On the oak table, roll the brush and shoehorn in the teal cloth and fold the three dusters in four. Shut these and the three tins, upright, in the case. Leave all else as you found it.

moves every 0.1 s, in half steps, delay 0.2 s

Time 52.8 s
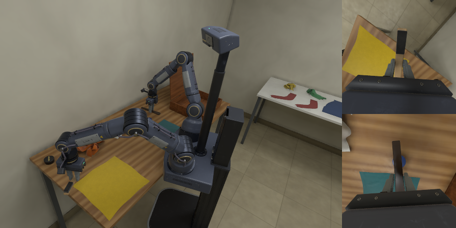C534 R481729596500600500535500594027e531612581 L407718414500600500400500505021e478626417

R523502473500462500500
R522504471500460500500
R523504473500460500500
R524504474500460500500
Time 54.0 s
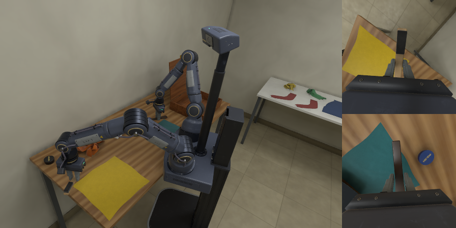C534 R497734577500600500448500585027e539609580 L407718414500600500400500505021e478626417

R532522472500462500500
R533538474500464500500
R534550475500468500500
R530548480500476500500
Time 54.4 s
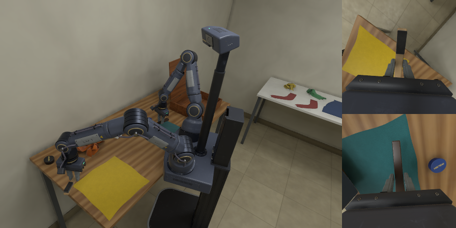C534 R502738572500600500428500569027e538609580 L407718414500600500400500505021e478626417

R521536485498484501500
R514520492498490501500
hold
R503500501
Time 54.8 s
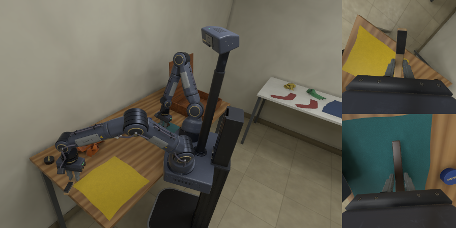C534 R508747568500600499417500556027e525613578 L406718414500600500400500505021e478626417

hold
hold
R503504501
R503508501
R502514499502500499500
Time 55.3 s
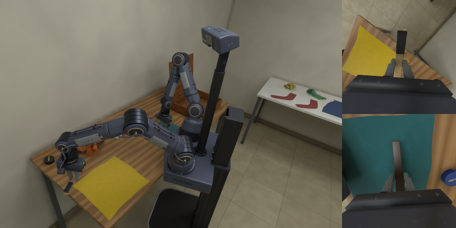C534 R508748568500600499417500556027e525613578 L407718414500600500400500505021e478626417

R502518499
R502520499
R503518501
R504516500
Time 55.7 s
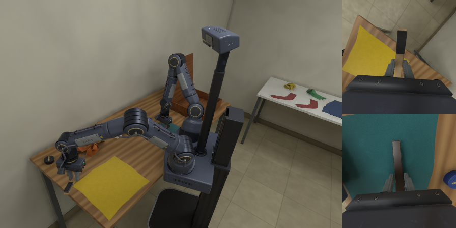C534 R508751568500600500417500556027e519615576 L406718414500600500400500505021e478626417

R504516500
R503512501
R501508502503502501500
hold
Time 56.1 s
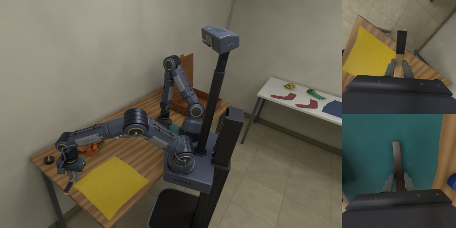C534 R508755568500600500417500556027e512618570 L407718414500600500400500505021e478626417

R503500498500500500500
hold
R503500501
hold
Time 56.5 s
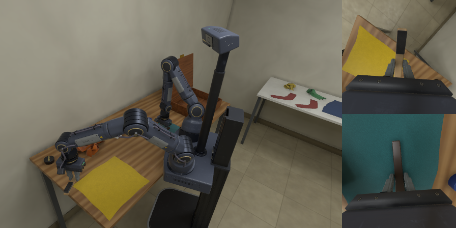C534 R508755568500600501418500557027e508619566 L407718414500600500400500505021e478626417

hold
R503500501
R503502501
hold
R503500501
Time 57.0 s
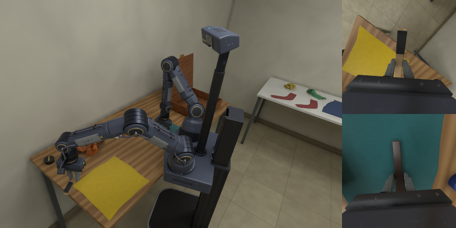C534 R508756568500600501418500557027e508619567 L407718414500600500400500505021e478626417

hold
hold
R503500501500500500518
hold
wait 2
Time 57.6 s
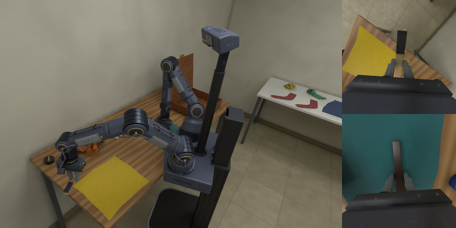C534 R508756568500600501418500557029e508619566 L407718414500600500400500505021e478626417

hold
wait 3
R502474499
R500448500
R503430510
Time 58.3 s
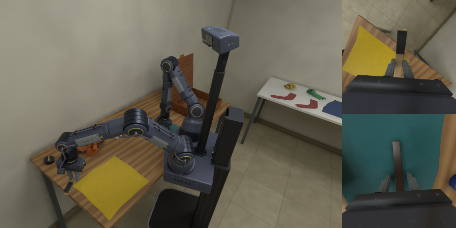C534 R508756568500600501418500557045e508619566 L407718414500600500400500505021e478626417

R507428519
R509432543
R511442567
R515454589
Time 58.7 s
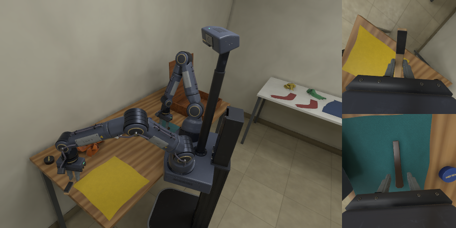C534 R508743570500600501418499557045e533611580 L407717414500600500400500505021e478626417

R517468597
R514480587
R511490567
R506496538
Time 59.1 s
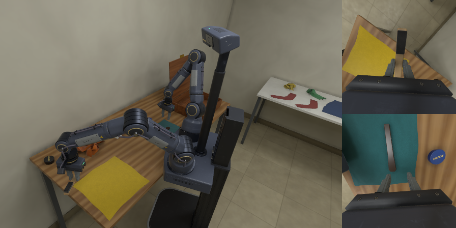C534 R512732589500600500418500557045e553607581 L407718414500600500400500505021e478626417

R503498512
hold
hold
hold
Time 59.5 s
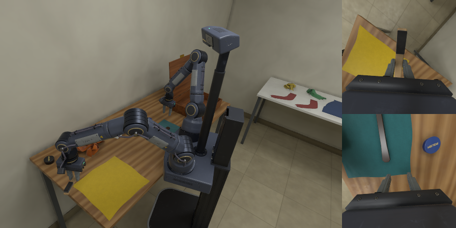C534 R512731596500600500418500557045e553607581 L407718414500600500400500505021e478626417

hold
R499500498
R494500497 B498499498
R490500494500498500500 B497498496
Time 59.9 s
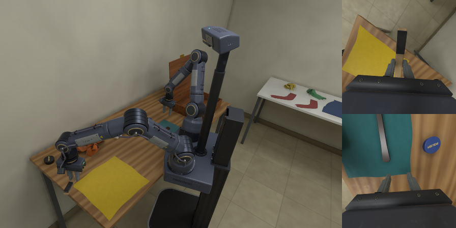C534 R512731596500600501418500557045e553607581 L407718414500600500400500505021e478626417

R487498494 B496497495
R482498492500498500500 B495497494
R476500491500496500500 B494496493
R472500488 B493496491
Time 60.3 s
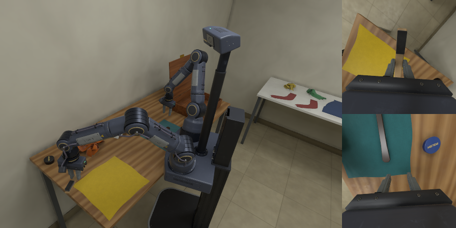C534 R512731596501600501418500557045e554608582 L407718417500600500400500506021e479626418

R469500486498496501500 B492495490
R465500483498494501500 B491494488
R460498484501494502500 B490494488
R458498483501494502500 B489493486
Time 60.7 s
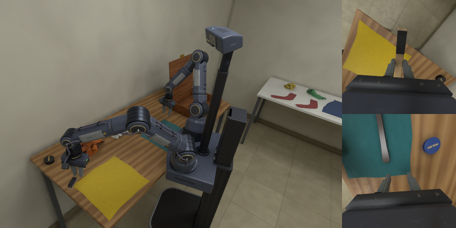C534 R512731595501600500418500557045e556609585 L409718422500600500400500509021e480626421

R454498480500494500500 B488493485
R453500479500494500500 B488492485
R447500477500494500500 B487492484
R447500477500494500500 B487492483
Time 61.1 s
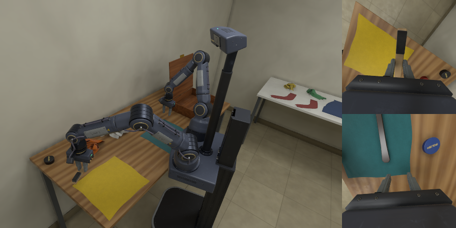C534 R512731595500600501417500556045e559611589 L412718431500600500401500513021e483626427

R445500477500492500500 B486492483
R445498474499492503500 B486491483
R441498474499492503500 B485491482
R445498477500494500500 B486491482
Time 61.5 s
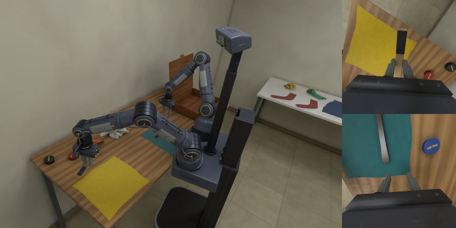C534 R511731595501600501417500556045e561613591 L415718439500600500402500518021e486626431

R441500474500492500500 B485491481
R444500475500492500500 B485491482
R444498475500494500500 B486491482
R444498475500494500500 B486491482
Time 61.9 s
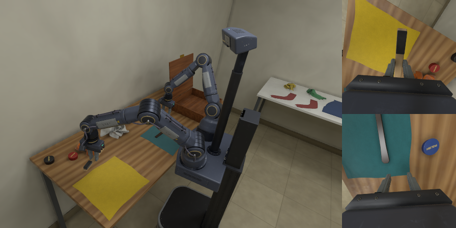C534 R511731595500600500417500556045e565616593 L419718449500600500403500523021e490626438

R444500475501492502500 B486491482
R447500477501492502500 B486491483
R449498476499494503500 B487492484
R450498478498494501500 B487492484
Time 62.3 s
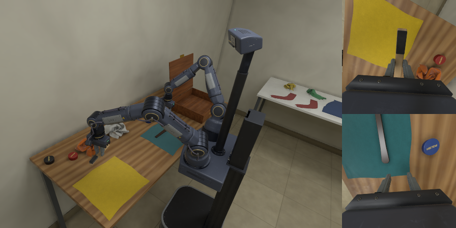C534 R511731595501600501417500556045e568619595 L424718459500600500404500528021e494626444

R453498479500494500500 B488493485
R455500482500494500500 B488493486
R459498482501494502500 B490494487
R465498483500494500500 B491494488
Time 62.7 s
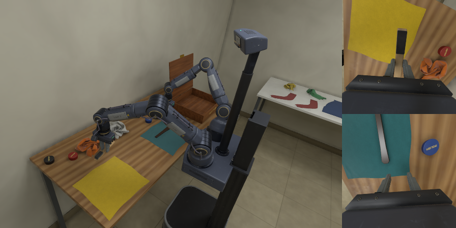C534 R511731595501600500417500556045e571623595 L429718467500600500405500533021e498626449

R466498485500496500500 B491494489
R470500488500496500500 B492495490
R477500488 B493496491
R481500490501498502500 B494496493
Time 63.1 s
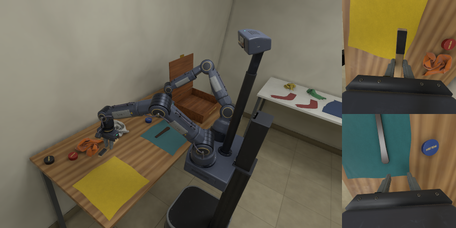C534 R510731595501600500417500556045e574626595 L432718473500600500407500536021e501626453

R483498491501498502500 B495497495
R488498495 B497498496
R494498497500498500500 B498499497
R496500498
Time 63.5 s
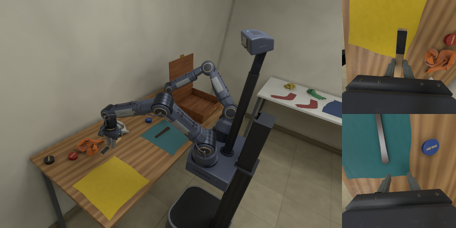C534 R511731595500600501417500556045e575628594 L435718477500600500407500538021e503626455

hold
R502498499
hold
hold
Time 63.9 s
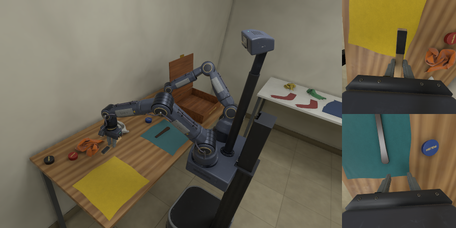C534 R510731595500600501417500556045e575629594 L435718477500600500408500538021e503626455

L506498503
R502498503 L518502519500502500500
R504498507 L534506538500504500500
R504500511 L551510560500504500500
R505500513 L562512575500506500500
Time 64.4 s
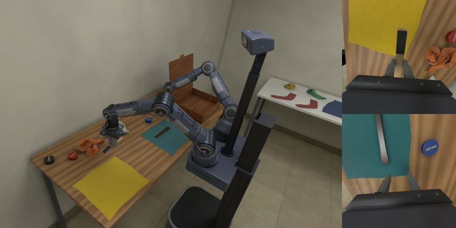C534 R510731595500600501417500556045e575629594 L437718480500600500408500539021e504626455

R506498515 L569516583500508500500
R505498516 L572518583500508500500
R505498516 L568518581500506500500
R506498515 L569520583500506500500
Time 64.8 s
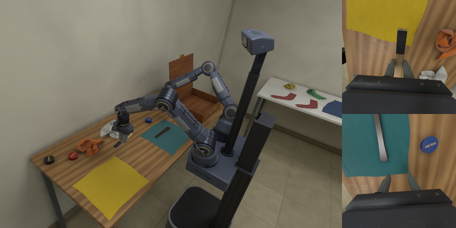C534 R511731598500600501417500556045e576629595 L450722495500600500410500543021e507622460

R506498515 L569520583502508499500
R506498515 L569522583502508499500
R506498518 L566522582500508500500
R506500518 L565522580500506500500
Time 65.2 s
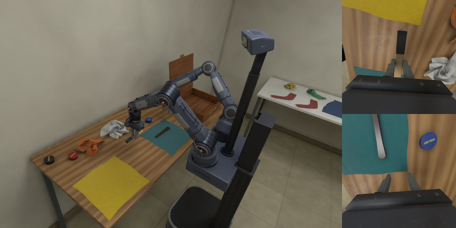C534 R512731602500600501417500556045e577629597 L466727515500600500413500549021e509620469

R506500515 L566524582500506500500
R506500515 L565524580500506500500
R506500518 L566526582
R507502519 L566528582500504500500
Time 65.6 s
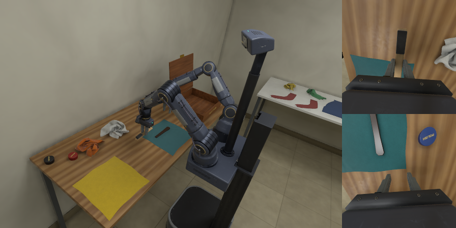C534 R513731605500600501417500556045e578630598 L480732532500600500415500552021e509622481

R507504517 L565528580500504500500
R507506517498500501500 L564530578502504499500
R507506517 L558528573
R506506515 L552524565500504500500
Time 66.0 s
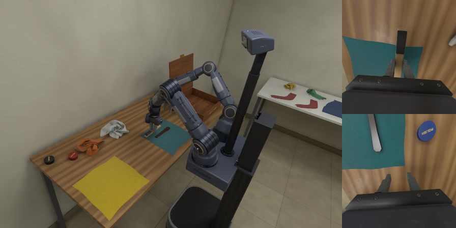C534 R514733609500600500417500556045e579631600 L494739549500600499416500555021e511626496

R503504510 L541518550
R504502507 L530514536
R504500502 L515506517503500501500
hold
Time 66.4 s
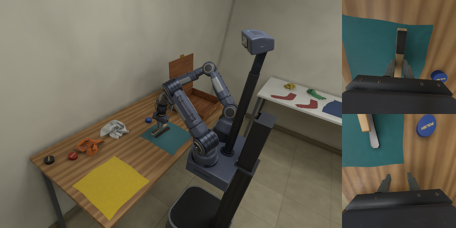C534 R514734612500600500417500556045e579632601 L502743560500600499417501556021e514629504

L501498497
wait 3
L501500497
R501496497 L500500496
hold
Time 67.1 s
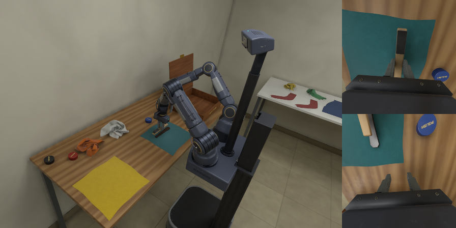C534 R515734612500600500417500556045e580632601 L503744561500600500417500556021e514630506

hold
hold
L504502502
L508506507
L510510510
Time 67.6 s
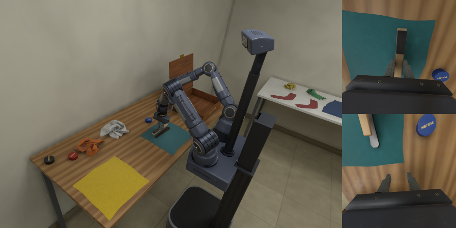C534 R515734612500600500417500556045e580632601 L503744561500600500417500556021e514630507

L511512512
L511516512
L510516510
L509516508
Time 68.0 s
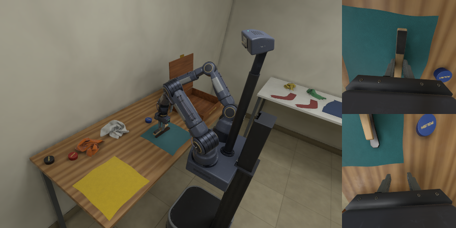C534 R515734612500600500417500556045e580632601 L504746563500600500417500556021e515631509

L508518507
L505518504
L504516502
L503512501
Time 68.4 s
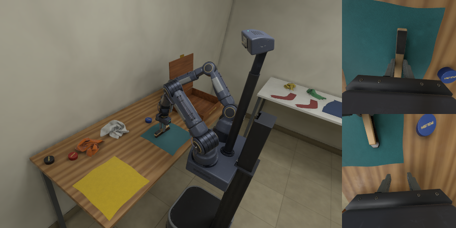C534 R515734612500600500417500556045e580632601 L506750565500600500417500556021e515634512

L502508499
hold
hold
hold
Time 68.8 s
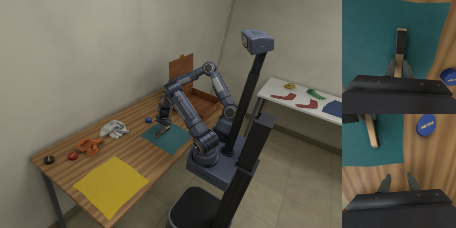C534 R515734612500600500417500556045e580632601 L507753566500600500417500556021e515636514

L502500499
L502502499
L501502497
L501502497
hold
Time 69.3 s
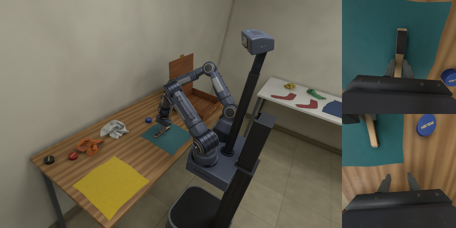C534 R515734612500600500417500556045e580632601 L507754566500600500417500556021e515636514

hold
L501498497
hold
hold
L502500499
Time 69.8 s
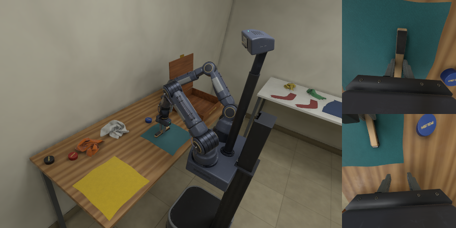C534 R515734612500600500417500556045e580632601 L507753566500600500417500556021e515636514

hold
L502498499500500500519
hold
hold
hold
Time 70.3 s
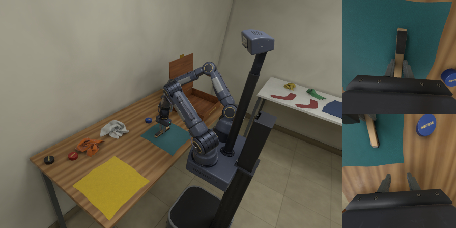C534 R515734612500600500417500556045e580632601 L507754566500600500417500556021e515636514

hold
hold
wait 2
R500504496 L501474497
R497510495 L499450494
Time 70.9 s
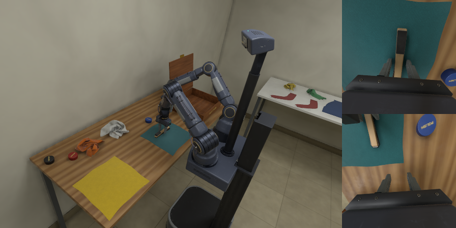C534 R515734612500600500417500556045e580632601 L507754566500600500417500556040e515636514

R494516490 L490440490
R494520485 L478448483
R491522480 L447460468
R489522477500502500497 L418476455499500498495
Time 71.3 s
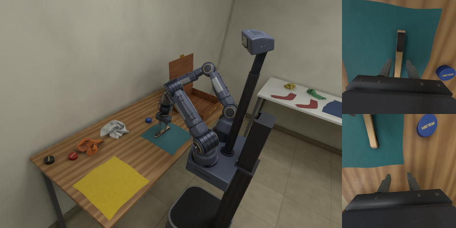C534 R514736611500600500417500556045e578633601 L506746565500600500417500556040e515632510

R489522477 L405490451
R491522477 L412502456
R494524478500500500497 L422516462
R493520481 L435530468
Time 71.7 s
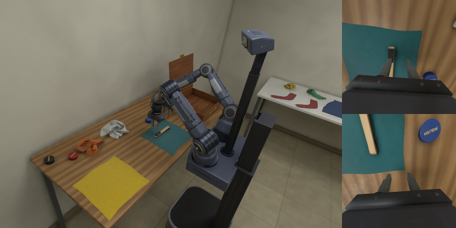C534 R511741607500600500418500557042e574635600 L491740558501600500417501556035e510631501

R495516484500500500497 L450532478
R498510489 L466524485
R501504495 L482512492
R501500497 L495504496
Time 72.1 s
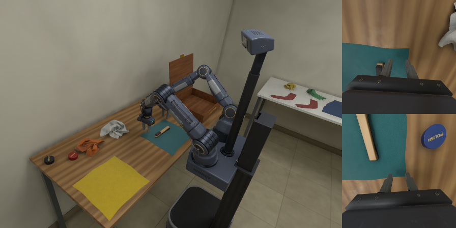C534 R510746603500600500418500557036e571638599 L476745551501600500417501556035e503636497

hold
hold
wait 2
R503508501 L502506499
R504516502 L503516501501502502500
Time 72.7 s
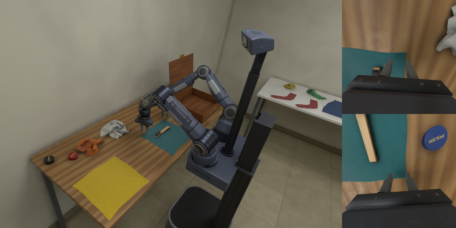C534 R509746603500600500418500557036e570638599 L474747550501600500417501556035e502638497

R504520502 L503520501
R502520503 L503518501
R502520503 L503518501
R504520502501498502500 L501518502
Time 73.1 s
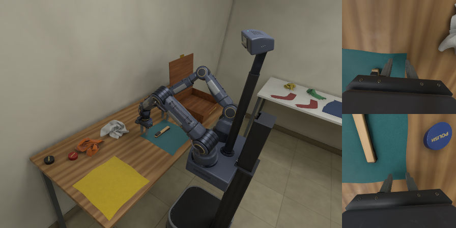C534 R510750603500600500418500557036e570640599 L474750551500600500418500557035e501639498

R504520502 L501518502
R504518502 L503516501
R501510502 L502510499
hold
